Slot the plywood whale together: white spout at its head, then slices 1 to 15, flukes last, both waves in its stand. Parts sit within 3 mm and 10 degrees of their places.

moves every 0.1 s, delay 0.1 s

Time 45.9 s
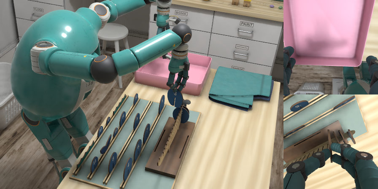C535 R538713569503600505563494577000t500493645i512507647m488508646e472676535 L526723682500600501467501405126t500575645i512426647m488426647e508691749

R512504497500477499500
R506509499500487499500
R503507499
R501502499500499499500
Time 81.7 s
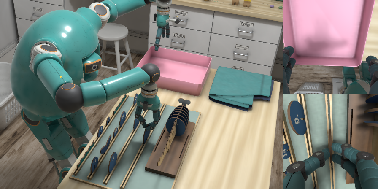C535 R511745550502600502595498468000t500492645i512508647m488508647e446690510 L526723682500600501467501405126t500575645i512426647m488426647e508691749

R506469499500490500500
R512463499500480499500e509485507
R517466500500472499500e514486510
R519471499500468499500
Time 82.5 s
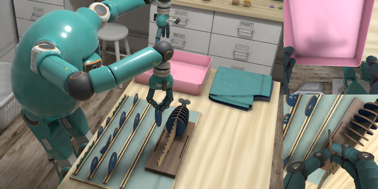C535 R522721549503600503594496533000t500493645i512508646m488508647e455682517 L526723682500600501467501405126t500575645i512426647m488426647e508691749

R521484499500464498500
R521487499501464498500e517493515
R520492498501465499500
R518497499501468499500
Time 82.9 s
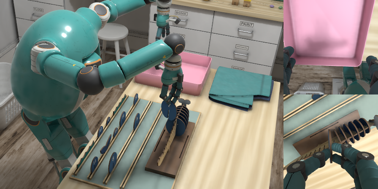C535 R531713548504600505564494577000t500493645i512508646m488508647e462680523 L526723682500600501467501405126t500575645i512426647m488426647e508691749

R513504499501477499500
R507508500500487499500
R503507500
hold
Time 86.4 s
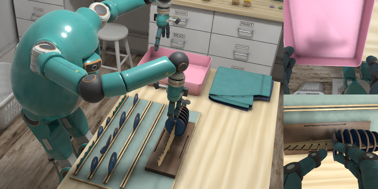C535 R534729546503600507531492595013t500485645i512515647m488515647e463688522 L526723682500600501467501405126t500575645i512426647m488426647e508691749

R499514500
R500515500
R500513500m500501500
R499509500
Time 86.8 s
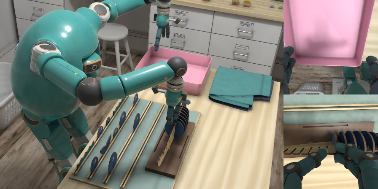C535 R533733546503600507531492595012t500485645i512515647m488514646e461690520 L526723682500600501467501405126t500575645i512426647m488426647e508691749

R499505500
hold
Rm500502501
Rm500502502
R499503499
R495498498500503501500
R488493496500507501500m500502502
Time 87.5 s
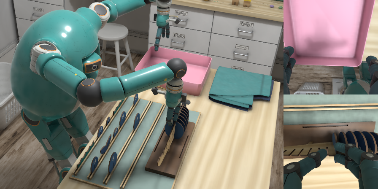C535 R533734546503600507531492595012t500485645i512515647m488514646e461691520 L526723682500600501467501405126t500575645i512426647m488426647e508691749

R476494492501514500500
R463500488501520500500m500499499e463494476
R457505486501524500500
R456506486502525500500
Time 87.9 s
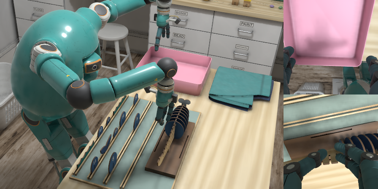C535 R523733542505600508549491587013t500485645i512515647m488516647e451689513 L526723682500600501467501405126t500575645i512426647m488426647e508691749

R456507486502525499500
R456509486501525499500
R456510486501525500500
R456510486502525500500
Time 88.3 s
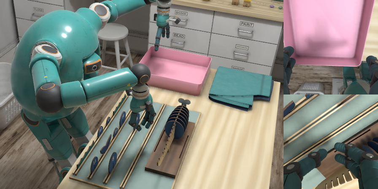C535 R504736536510599507578488562013t500485645i512515647m488515646e429687505 L526723682500600501467501405126t500575645i512426647m488426647e508691749

R457510486502524499500
R457511486501524499500
R456512487501525499500
R457512487501525499500
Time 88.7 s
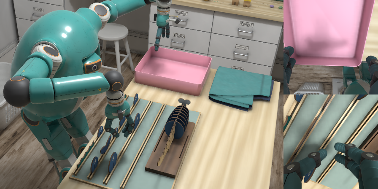C535 R484741530514599505595485528013t500485645i512515647m488515646e405680504 L526723682500600501467501405126t500575645i512426647m488426647e508691749

R457512487500524499500
R457513487500524499500
R460514487500523499500e462479522
R464514488500520499500
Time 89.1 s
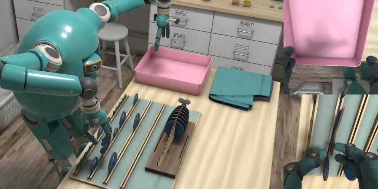C535 R465746524517598500598483491013t500485645i512515647m488515646e384668513 L526723682500600501467501405126t500575645i512426647m488426647e509691749

R473512492500515499500
R483510495500509500500
R493506497500504500500
hold
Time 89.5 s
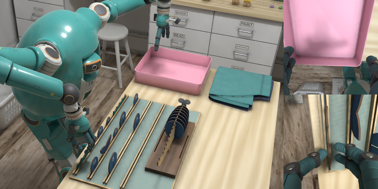C535 R453752520519598496593481469013t500485645i512515647m488515646e375663520 L526723682500600501467501405126t500575645i512426647m488426647e508691749

R500500500
hold
hold
R501502499
R502505497499500501500
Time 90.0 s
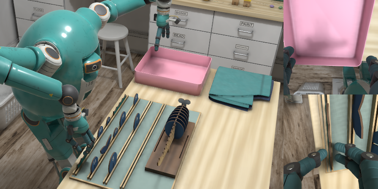C535 R453752520519598496593481468013t500485645i512515647m488515646e375663520 L526723682500600501467501405126t500575645i512426647m488426647e508691749

R501508498
R500510499
R500511500
R500510500t500504500i500496500m500496500
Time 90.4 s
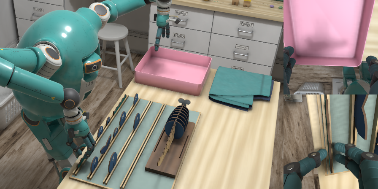C535 R453756519518598495593482468013t500485645i512515647m488515646e377663518 L526723682500600501467501405126t500575645i512426647m488426647e508691749

R500508500i500495500
R500506500t500504500i500495500m500495500
Rt500504500i500495500m500495500
Rt500504500i500495500m500495500
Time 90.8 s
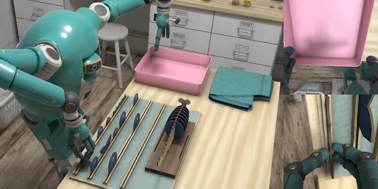C535 R453759519518598495593482468004t500489645i512510647m488510646e378664517 L526723682500600501467501405126t500575645i512426647m488426647e508691749

Rt500502500i500494500m500495500
Rt500504498i500496498m500497498
R500499500t500513494i500491495m500491496
R500490500t500521488i500485491m500486492
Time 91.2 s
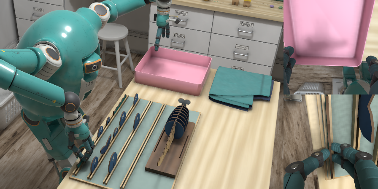C535 R453759519518598495593482468000t500490646i512507647m488508647e378664517 L526723682500600501467501405126t500575645i512426647m488426647e508691749

R502478501t500522487i500483491m500484492
R511466504m500483492
R523459508501499500500t500521488
R539468513502499501500
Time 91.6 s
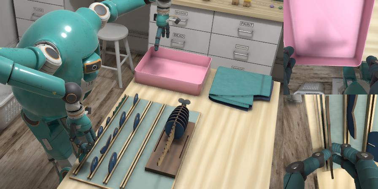C535 R456748520518598495593481468000t500492644i512507646m488507646e376663519 L526723682500600501467501405126t500575645i512426647m488426647e508691749

R550483517503500501500
R556494519503500501500
R557501519502500501500
R557507520502500501500e567536483
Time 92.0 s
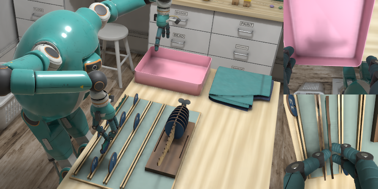C535 R478741528516599500593484468000t500492644i512507646m488507646e394674508 L526723682500600501467501405126t500575645i512426647m488426647e508691749

R557511520502501501500e567531493
R556513520502500500500
R555516520502500500500
R551517519502500500500
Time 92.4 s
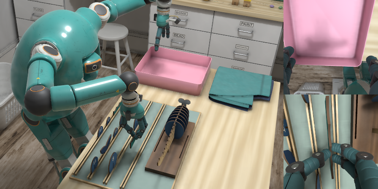C535 R503745536515599503593487467000t500492644i512507646m488507646e423688503 L526723682500600501467501405126t500575645i512426647m488426647e508691749

R545515517502500500500
R534512513
R521508508501500500500
R510504503
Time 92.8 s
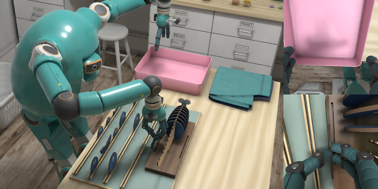C535 R521751543513599506593489466000t500492644i512507646m488507646e443697509 L526723682500600501467501405126t500575645i512426647m488426647e508691749

hold
R500500500
hold
R500500500500500499500
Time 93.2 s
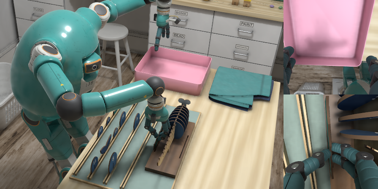C535 R522752543514599506593489466000t500492644i512507646m488507646e446698510 L526723682500600501467501405126t500575645i512426647m488426647e508691749

R501501500500500498500
R501501500500500497500
R500502500
R500503500
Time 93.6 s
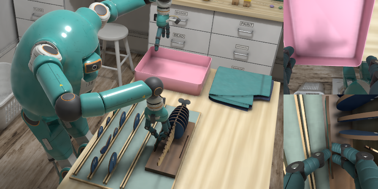C535 R522752543517598506593486466000t500492644i512507646m488507646e445698510 L526723682500600501467501405126t500575645i512426647m488426647e508691749

R500503500
R500503500
R501502499
R501501499
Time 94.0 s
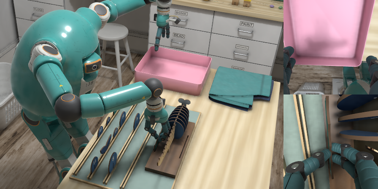C535 R523754543517598506593486466000t500492644i512507646m488507646e445699509 L526723682500600501467501405126t500575645i512426647m488426647e508691749

R501501499
R501501499
R501501498
R501501499
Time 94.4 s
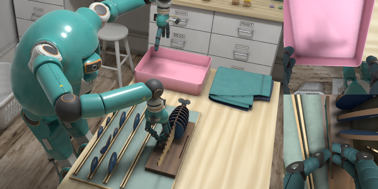C535 R523754543517598506593486466000t500492644i512507646m488507646e445699509 L526723682500600501467501405126t500575645i512426647m488426647e508691749

R500502499
R499503499499500500500
R499503499496500501500
R499504500494500501500
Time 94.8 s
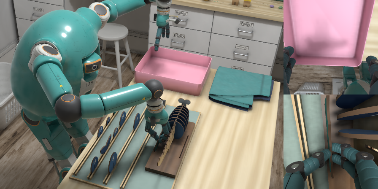C535 R523755543517598505593486466000t500492644i512507646m488507646e445699509 L526723682500600501467501405126t500575645i512426647m488426647e508691749

R500504500494500502500
R500504500495501502500
R500505500496501502500
R500505500496500501500
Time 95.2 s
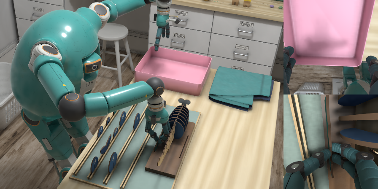C535 R523756543514599497593486467000t500492644i512507646m488507646e447699511 L526723682500600501467501405126t500575645i512426647m488426647e508691749

R500506500497500501500
R500506500498500501500
R500506499
R500506499
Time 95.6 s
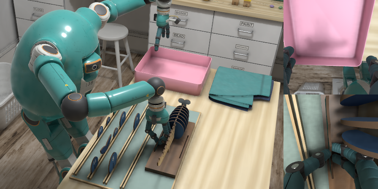C535 R523757543513599493593486467000t500492644i512507646m488507646e449700512 L526723682500600501467501405126t500575645i512426647m488426647e508691749

Re500498500
hold
hold
Rt500515492i500487494m500487493
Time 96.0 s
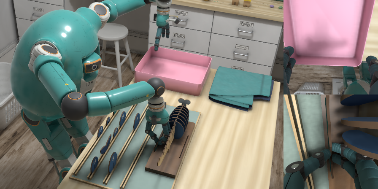C535 R523758543513599493593485467000t500492644i512507646m488507646e449699512 L526723682500600501467501405126t500575645i512426647m488426647e508691749

Rt500505498i500495498m500495498
R499503499t500499500i500501500m500501500
R499501500t500498500i500502500m500502500
R499496500t500497500i500503500m500503500
R499489500t500496500i500504500m500504500
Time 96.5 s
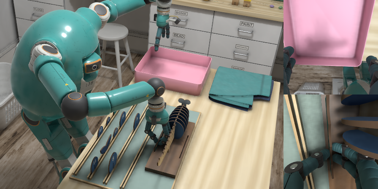C535 R523758543513599493593486467003t500490645i512509646m488510646e449699512 L526723682500600501467501405126t500575645i512426647m488426647e508691749

R499485500
R499486500i500503500m500503500
R499492500t500498500
Rt500498501
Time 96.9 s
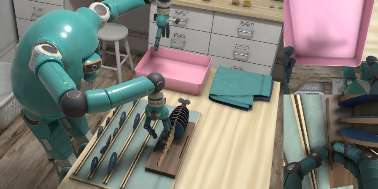C535 R522752543513599493593486467010t500486645i512513646m488513646e449697512 L526723682500600501467501405126t500575645i512426647m488426647e508691749

R500500501i500501500m500501500
hold
hold
hold
R500488500
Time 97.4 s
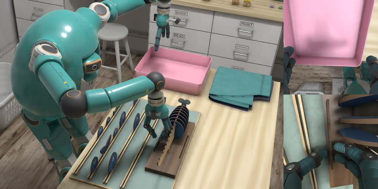C535 R522752543513599494593486467013t500484646i512514646m488514646e449697512 L526723682500600501467501405126t500575645i512426647m488426647e508691749

R500475500500498500500
R497464505500491500500
R492461511500482500500
R487469517500473500500
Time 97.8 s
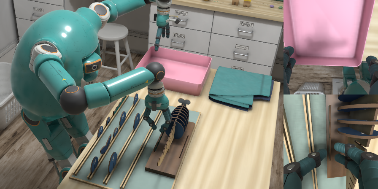C535 R522742544513599494595486473013t500484646i512514646m488514646e449693512 L526723682500600501467501405126t500575645i512426647m488426647e508691749

R484483520501466501500
R483494522501462501500e492496496
R483498523501461500500
R483501523501462500500
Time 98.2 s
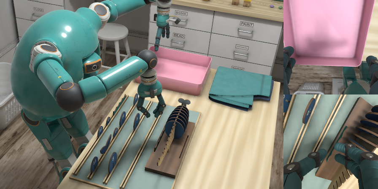C535 R514733554514599502595486528013t500484646i512514646m488514646e446689511 L526723682500600501467501405126t500575645i512426647m488426647e508691749

R482504523501462500500
R483506523501462500500
R483507523501462501500
R483508523501461501500
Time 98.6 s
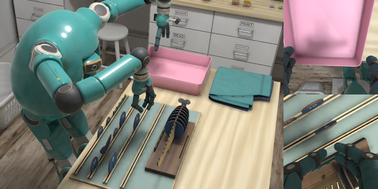C535 R506735565511599510563485576013t500484646i512514646m488514646e445691510 L526723682500600501467501405126t500575645i512426647m488426647e508691749

R484508523501462500500e505504502
R483510523501462500500
R483511523501461501500
R484511523501462501500
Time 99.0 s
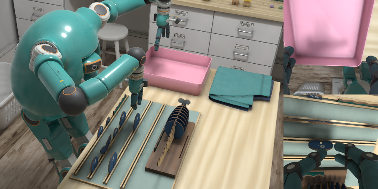C535 R499739575503599514511485598013t500484646i512514646m488514646e448693511 L526723682500600501467501405126t500575645i512426647m488426647e508691749

R484511523501462500500
R483512523501462500500
R483512523501462501500
R483513523501462501500
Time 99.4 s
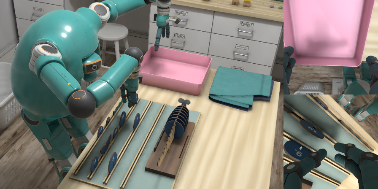C535 R491744586494599514455485588013t500484646i512514646m488514646e454699515 L526723682500600501467501405126t500575645i512426647m488426647e508691749

R484513523501463500500e519509515
R484513522501464500500
R485512521501467500500
R489510516500475501500
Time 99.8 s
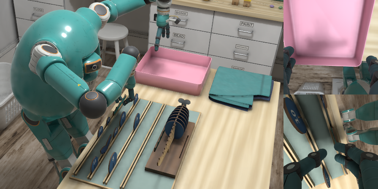C535 R484750596487599509415484551013t500484646i512514646m488514646e463703521 L526723682500600501467501405126t500575645i512426647m488426647e508691749

R493507510500483500500
R497503505500492500500
hold
hold
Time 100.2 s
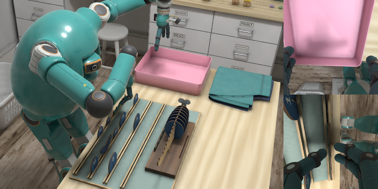C535 R481752600485599506406484531013t500484646i512514646m488514646e467706526 L526723682500600501467501405126t500575645i512426647m488426647e508691749

hold
R499502501
R499505503499501500500
R500509502
R500510501
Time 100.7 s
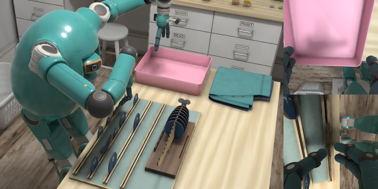C535 R481754600485599505407484532013t500484646i512514646m488514646e468707526 L526723682500600501467501405126t500575645i512426647m488426647e508691749

R500511500
R500511500t500505500i500496500m500496500
R500509500i500495500m500495500
R500505500t500505500
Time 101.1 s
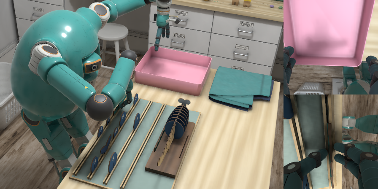C535 R481759600485599505407484532009t500487646i512513647m488513647e468710527 L526723682500600501467501405126t500575645i512426647m488426647e508691749

R500502500t500505500i500495500m500495500
Rt500505500i500495500m500495500
Rt500501500i500499500m500498500
Rt500508496i500494497m500494497
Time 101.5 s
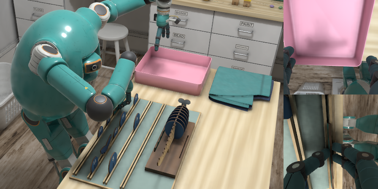C535 R481759600485599505407484532001t500491646i512509647m488509647e467711527 L526723682500600501467501405126t500575645i512426647m488426647e508691749

R500499500t500517491i500487494m500488494
R500489500t500523486i500483491m500483491
R501475499t500522487
R503459496i500483491
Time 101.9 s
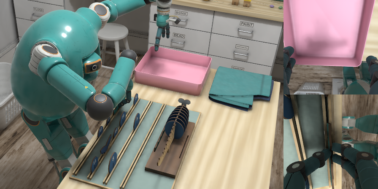C535 R481756600485599505407484532000t500492645i512508646m488508646e468710527 L526723682500600501467501405126t500575645i512426647m488426647e508691749

R507447493m500483492e500463497
R514443487e495451494
R520445481501500500500e489454492
R526451474502500500500e485461491
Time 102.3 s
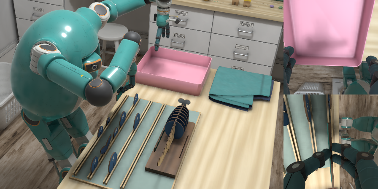C535 R485733596486599505407485532000t500493645i512508646m488508646e467694525 L526723682500600501467501405126t500575645i512426647m488426647e508691749

R532458469502500499500e484465493
R537467464502500498500e486473495
R540473461e488477497
R541483459502500498500e494485500
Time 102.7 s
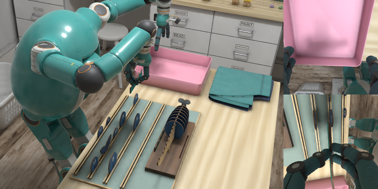C535 R500716581488599509406485532000t500493645i512508646m488508646e461679522 L526723682500600501467501405126t500575645i512426647m488426647e508691749

R543488458502500498500e498487503
R545496456502500498500e505494506
R545503457501500497500e511502508
R544511458501500497500e514509509
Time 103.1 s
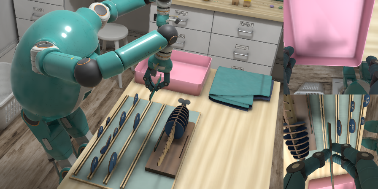C535 R519711562490599512406486531000t500493645i512508646m488508646e460673523 L526723682500600501467501405126t500575645i512426647m488426647e508691749

R543518459502500498500e519512513
R541527461501500498500e522515516
R538535464501500497500e522518517
R533545470
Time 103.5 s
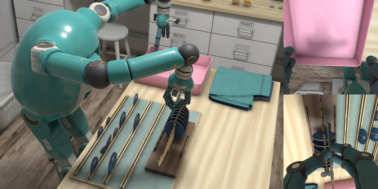C535 R537719544493599515406488531000t500493645i512508646m488508646e468678529 L526723682500600501467501405126t500575645i512426647m488426647e508691749

R527552476500500498500
R517556485
R508555493500500499500
R503543499
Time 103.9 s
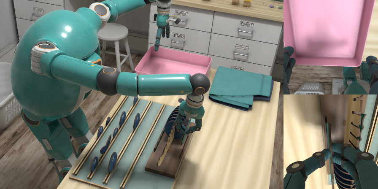C535 R546741535494598516405489531000t500493645i512508646m488508646e476689536 L526723682500600501467501405126t500575645i512426647m488426647e508691749

R501529501
R501514501
hold
R500500500
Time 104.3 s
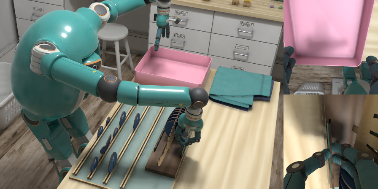C535 R547752535495599516405490531000t500493645i512508646m488508646e476696536 L526723682500600501467501405126t500575645i512426647m488426647e508691749

hold
hold
R499501500498500502500
R498502501497501503500
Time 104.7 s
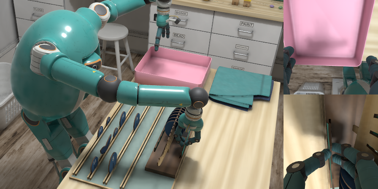C535 R547752535494599516405490531000t500493645i512508646m488508646e476696536 L526723682500600501467501405126t500575645i512426647m488426647e508691749

R499503502
R500503501
R500503500
R499503500
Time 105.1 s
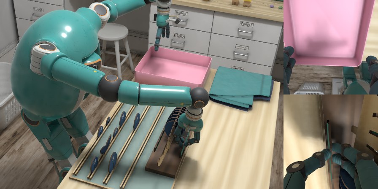C535 R547753535492599514406488532000t500493645i512508646m488508646e477697537 L526723682500600501467501405126t500575645i512426647m488426647e508691749

hold
R499501499
R498501500
R498501500t500521488i500483492m500482491
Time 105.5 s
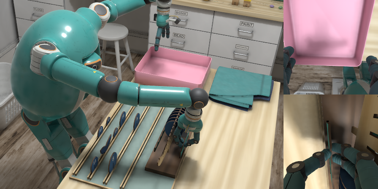C535 R546754535492599514406488532000t500493645i512507646m488508646e477697536 L526723682500600501467501405126t500575645i512426647m488426647e508691749

R498501500
R498501499
R499502499
R500503498499500501500
